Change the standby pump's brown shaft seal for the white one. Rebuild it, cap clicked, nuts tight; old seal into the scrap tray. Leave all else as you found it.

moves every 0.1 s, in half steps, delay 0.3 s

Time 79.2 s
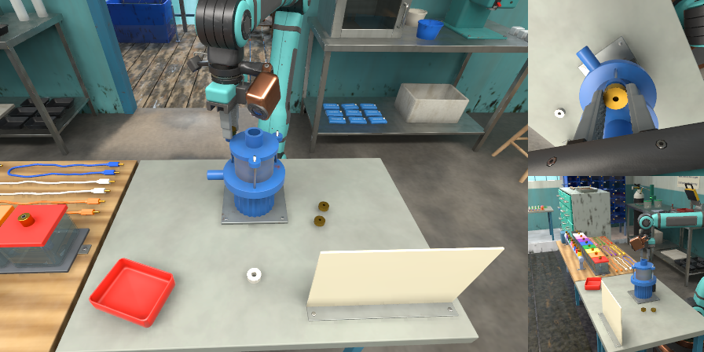C541 R482592392500600500522500598026

R497498503500388500500
R497498503500434500500
hold
hold
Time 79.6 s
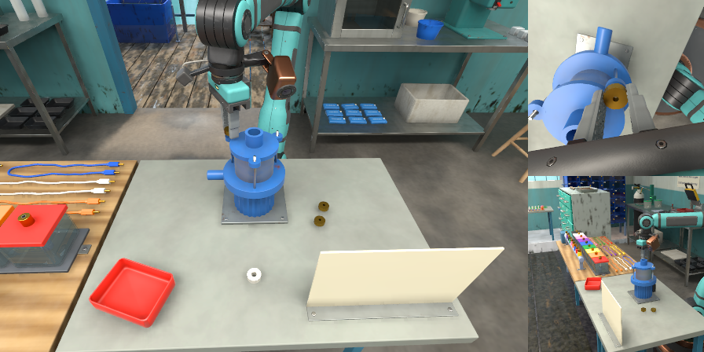C541 R482592392500600500443500582026

hold
R497498501
R499498502
hold
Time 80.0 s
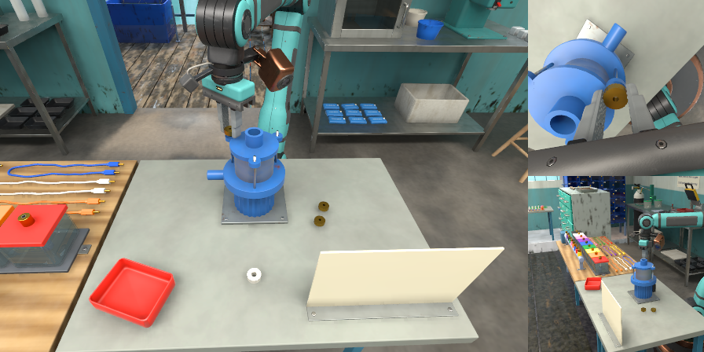C541 R482592392500600500422500563026

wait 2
R497498501500546500510
R497498501500592500509
R497498501500632500500
R497498501500646500500
R499498502500650500500
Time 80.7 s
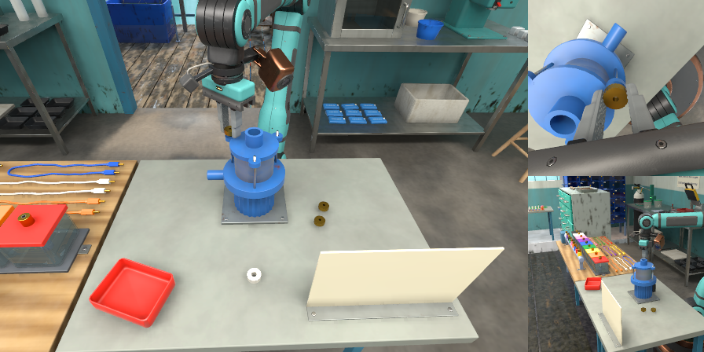C541 R482592392500600500422500563026

R499498502500652500500
R499498502500652500500
R499498502499652502500
R499498502499652502500
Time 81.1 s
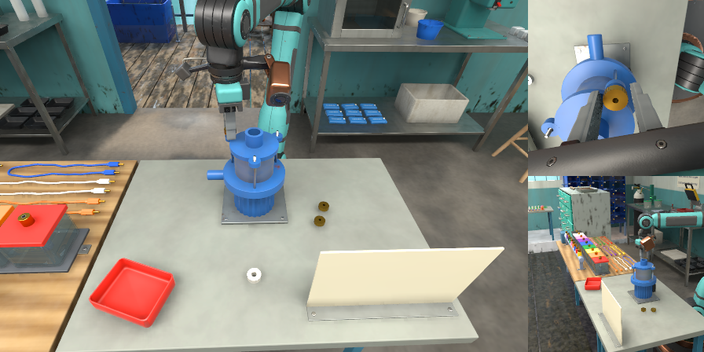C541 R481592392500600501488499599035

R501498503499652502500
R501498503497652501500
R502498501499652502500
R500498500499652502500
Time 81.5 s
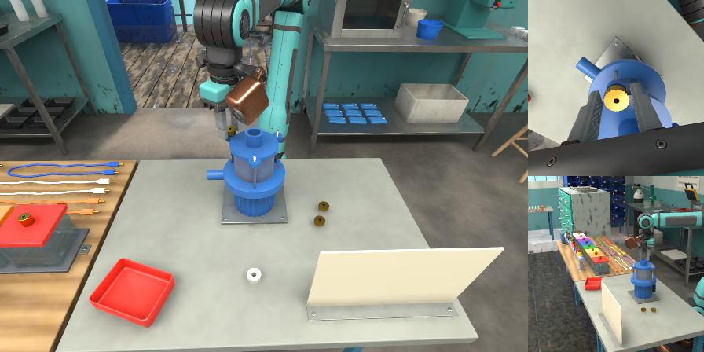C541 R481592392500600501566499575035

R500500500500652500500
R499500502500652500500
R499500502500652500500
R499498502499652502500
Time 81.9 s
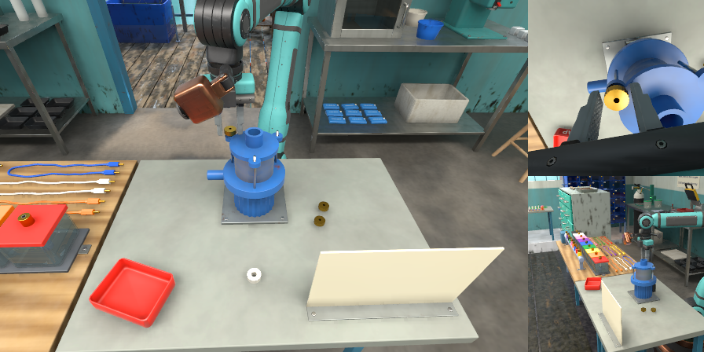C541 R482592392500600500600500502035

R500498500499652502500
R500498500500652500500
R500498500500652500500
R499498502500652500500
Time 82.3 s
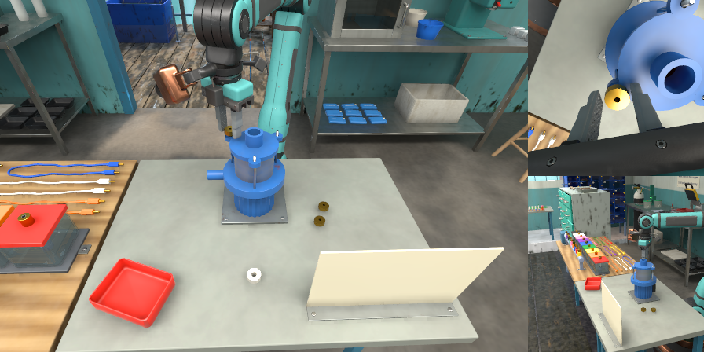C541 R481592392501600500569499427035

R499498502502652501500
R499498502501652498500
R500500500501652498500
R500500500500652500500
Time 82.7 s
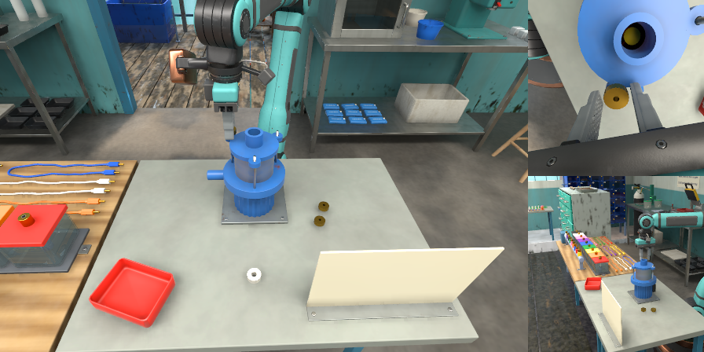C541 R481592392500600499503499400035

R501498503500644500500
R499498502500606500500
R499498502501552498480
R499498502501478498500
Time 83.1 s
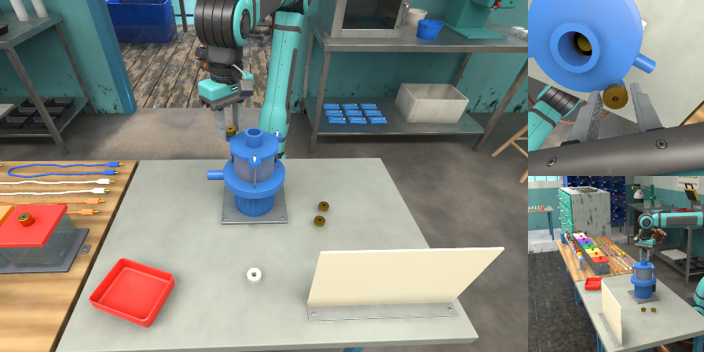C541 R481592392500600500421500438035

R499498502500416500500
R499498502500374500500
R499498502500354500500
R499498502500350500500
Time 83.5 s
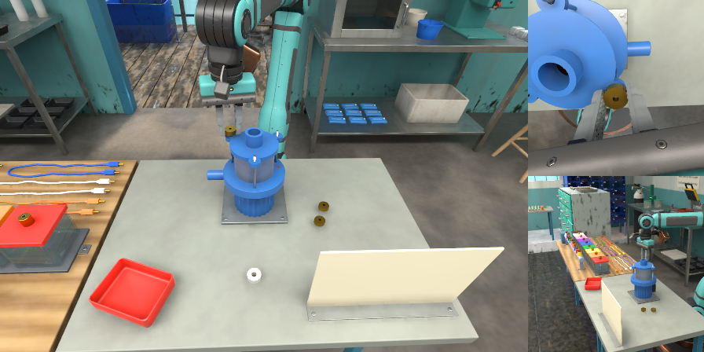C541 R482592392500600500403500475026

R499498502500348500500
R499498502500348500500
R499498502500348500500
R501498503500348500500
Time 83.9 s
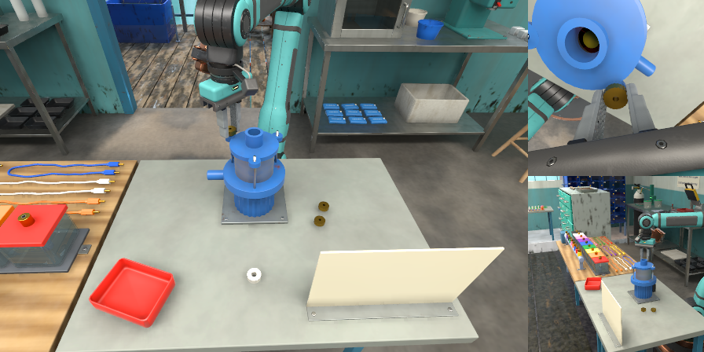C541 R481592392500600500444500417026

R501498503500348500500
R501498503500348500500
R500498504500348500500
R500498504500348500500
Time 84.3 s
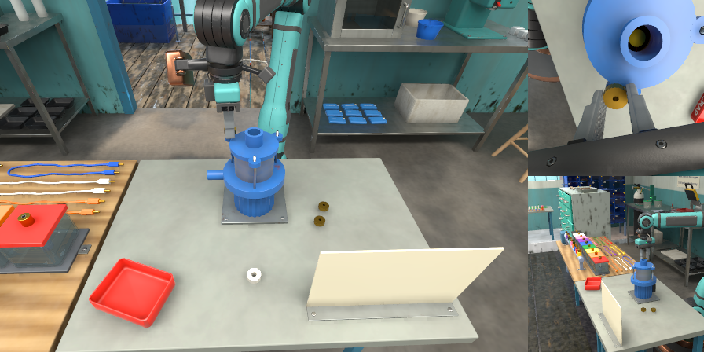C541 R481592392500600500523500403026

R500498504500348500500
R500498504500348500500
R498498506500348500500
R498498506500348500500
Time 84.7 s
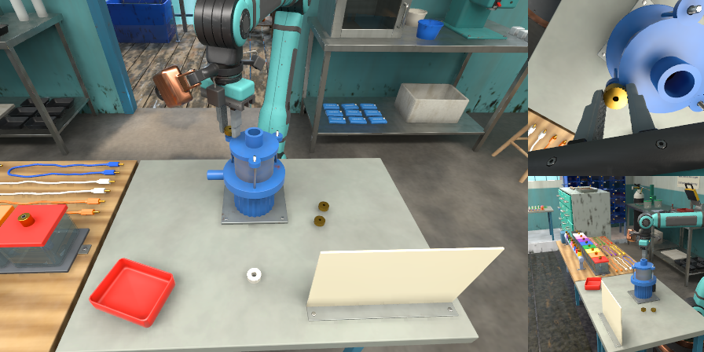C541 R482592392500600500588500452026

R498498506500348500500
R498498504500348500500
R499498502500348500500
R499498502500348500500
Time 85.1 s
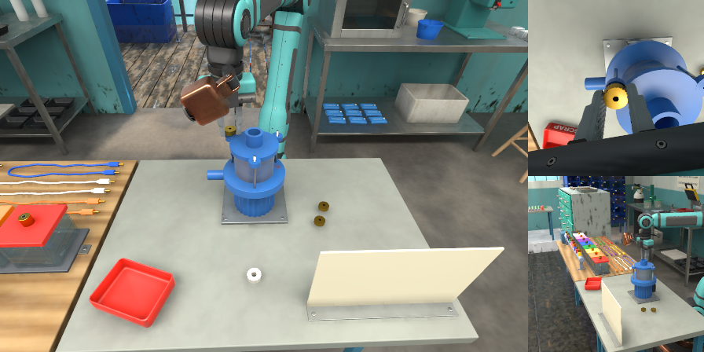C541 R482592392500600500595500532026

R499498502500348500500
R498498504502348501500
R498498504502348501500
R498498504502348501500
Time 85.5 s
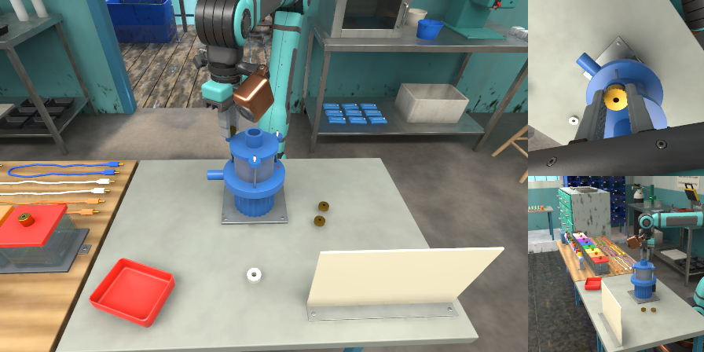C541 R482592392500600500549500587024

R498498504502354501500
R498498504502394501500
R498498504502446501511
R498498504502518501500
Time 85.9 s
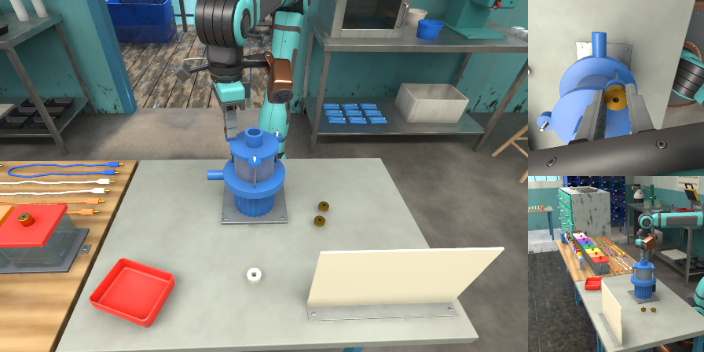C541 R482592392500600499459500591024

R499498502502578501500
R499500502500618500500
R499500502500636500500
R499498502500642500500
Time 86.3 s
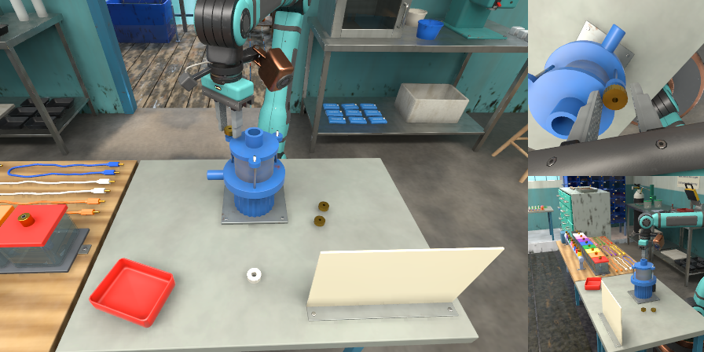C541 R481592392500600500426500567035

R501498503500644500500
R500498500500644500500
R501498503499644502500
R499498502499644502500
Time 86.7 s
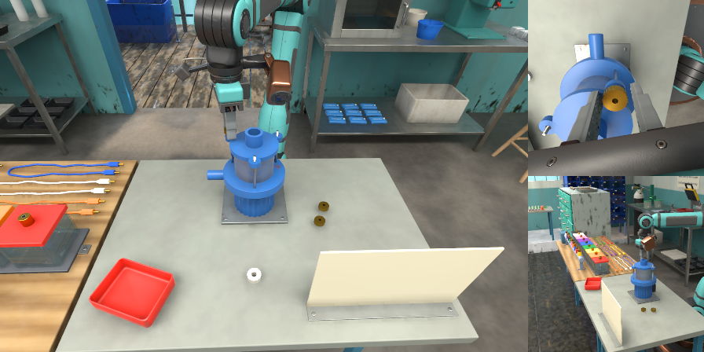C541 R481592392500600501484499599035

R501498503499644502500
R499498502497644501500
R500498500497642501500
R500498500500642500500
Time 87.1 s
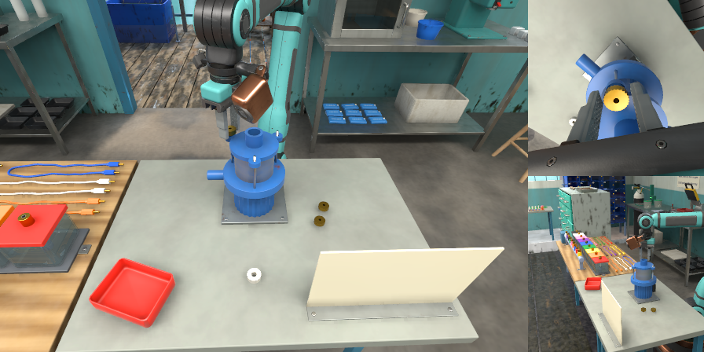C541 R481592392500600501559499581035

R500498500500642500500
R499500502500644500500
R499498502499644502500
R501498503499644502500
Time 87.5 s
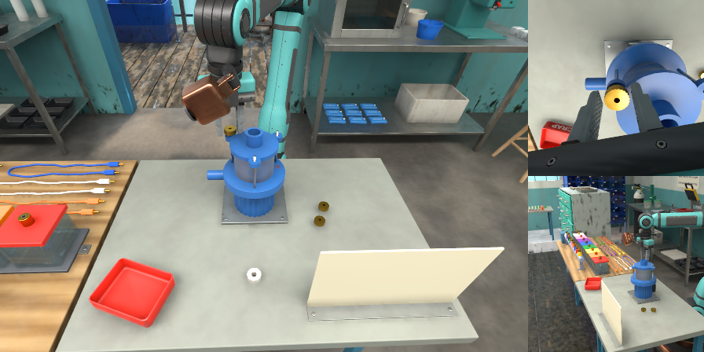C541 R481592392500600500599500516035

R502498501500644500500
R500500500500644500500
R499500502500642500500
R499500502502642501500
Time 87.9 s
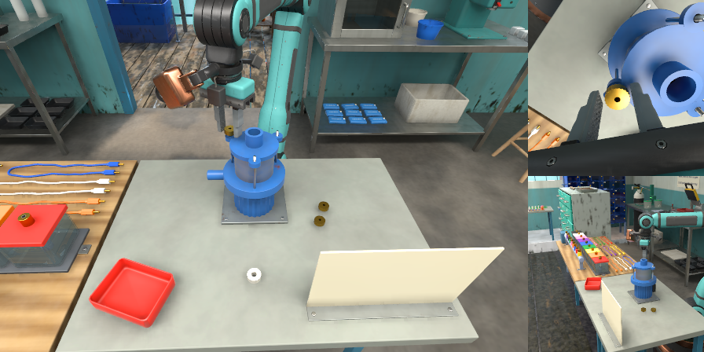C541 R481592392500600500581500441035

R499498502500642500500
R500498500500644500500
R500498500500636500500
R499498502501600498500
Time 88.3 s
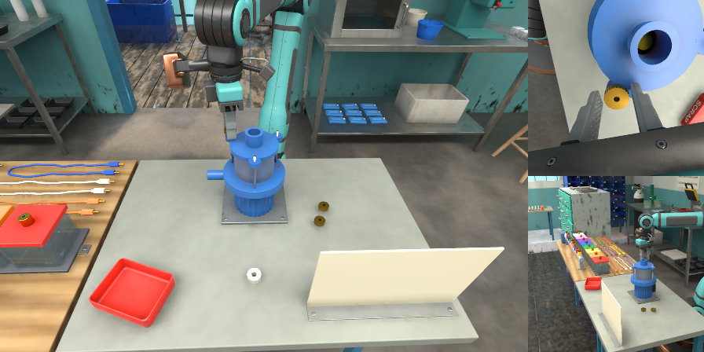C541 R481592392500600499516499401035

R499498502501558498500
hold
hold
hold
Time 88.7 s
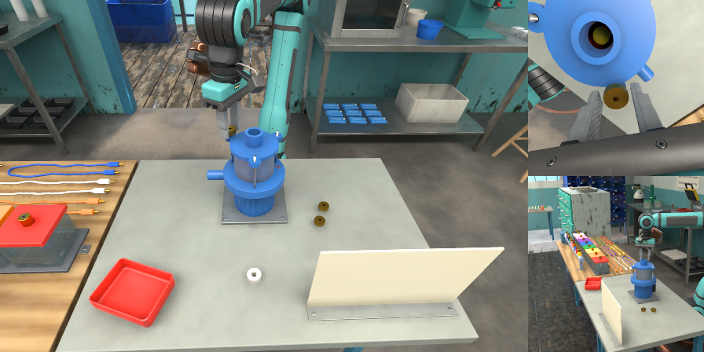C541 R482592392500600499446499416035

hold
R500498500500456500480
R500498500500412500500
R500498500500376500500
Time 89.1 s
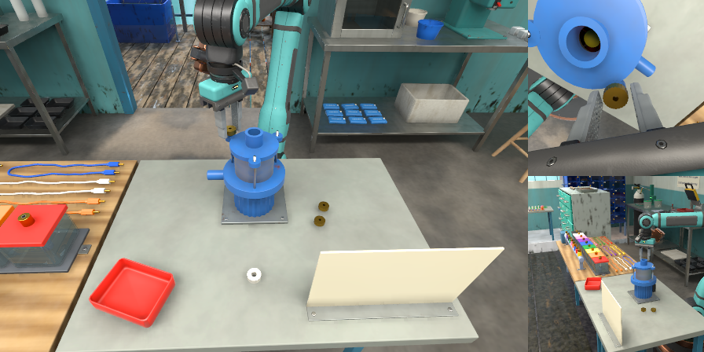C541 R481592392500600500437500422035

R499498502500362500500
R501498503500358500500
R501498503500356500500
R501498503500356500500
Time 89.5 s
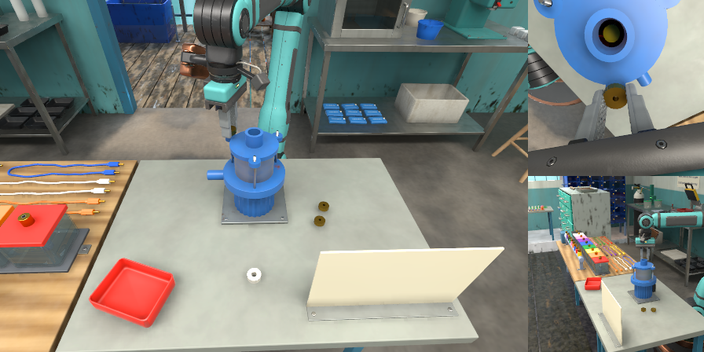C541 R481592392500600500477500403024

R501498503500356500500
R500498504500356500500
R500498504500356500500
R500498504500356500500
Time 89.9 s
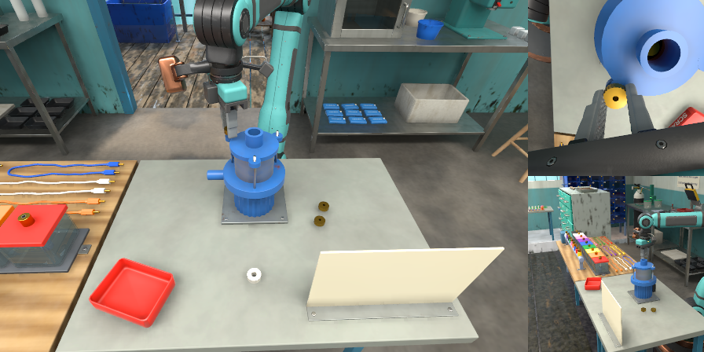C541 R481592392500600500552500415024

R500498504500356500500
R500498506500358500500
R498498506500358500500
R498498506500358500500
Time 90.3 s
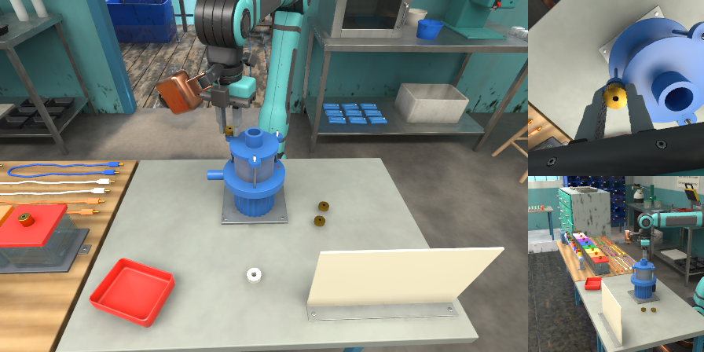C541 R482592392500600500597500477024

R498498506500356500500
R498498506500356500500
R498498506500356500500
R496498505502356501500
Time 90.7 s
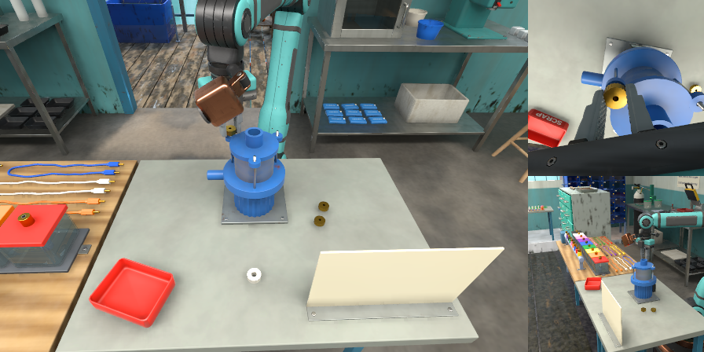C541 R482592392500600500590500543024

R496498505502356501500
R497498503502356501500
R497498503502358501500
R497498503502358501500
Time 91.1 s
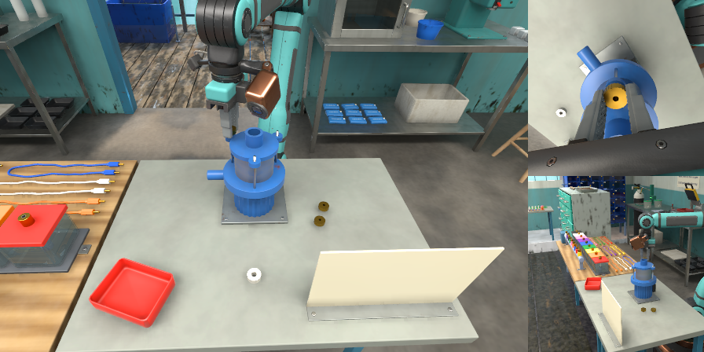C541 R482592392500600500533501595024

R497498503502364501500
R495500502502400501500
R497500503500450500511
R497500501500522500500
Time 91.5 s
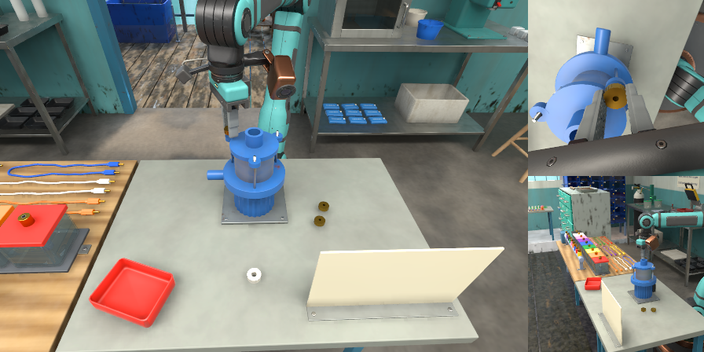C541 R482592392500600500448500585024

R497498501502584501500
R499498502502626501500
R499498502502646501500
R499498502500650500500
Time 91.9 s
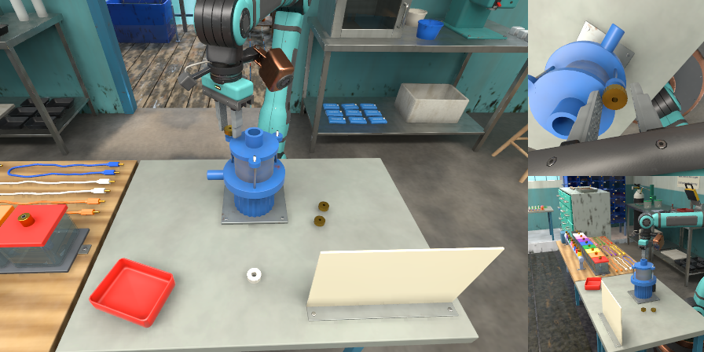C541 R482592392500600500430500571035

R499498502499652502500
R499498502499652502500
R499498502499652502500
R499498502497652501500
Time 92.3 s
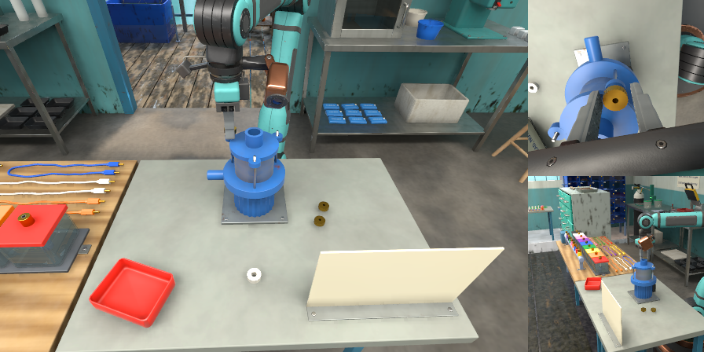C541 R481592392500600501499499600035

R502498501497652501500
R502498501498652499500
R502500501500652500500
R499500502500652500500
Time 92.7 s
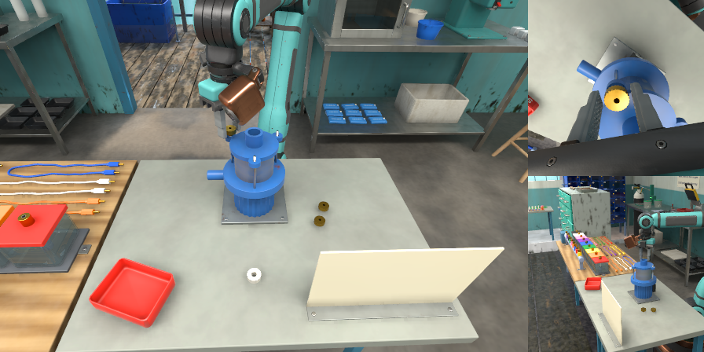C541 R481592392500600501573500568035

R499500502500652500500
R499498502499652502500
R499498502499652502500
R499498502502652501500
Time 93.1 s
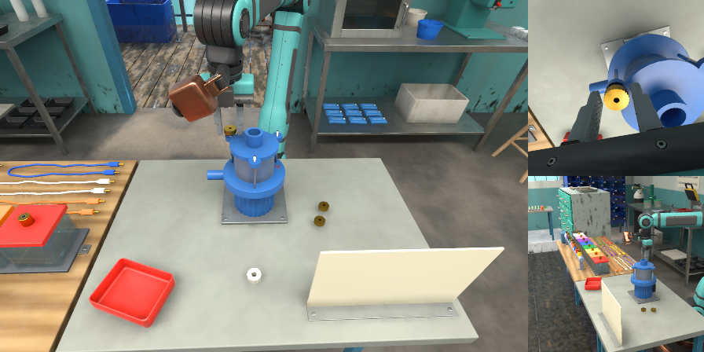C541 R482592392501600500600499492035

R500498500500652500500
R500498500500652500500
R500498500500652500500
R499498502500652500500
